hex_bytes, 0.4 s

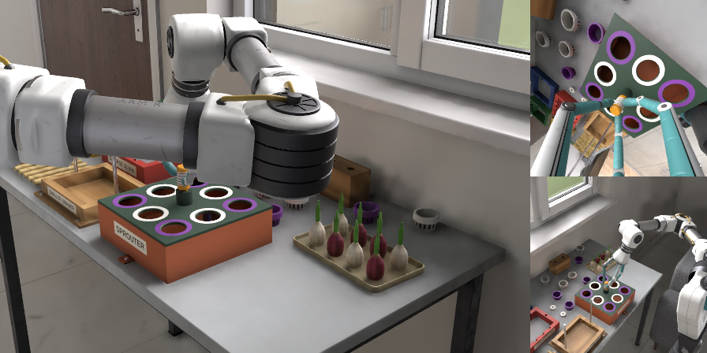R -146 469 1156, -14 90 41, -69 21 -69, 19, tips 0 -16 199, 14 8 199, -14 8 200. Base. Camera 605, 0 38 92, 100 0 0

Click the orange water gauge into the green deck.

82D81086C800800800FCE80084F7DA79A7C07CD85E7C97C1800800800
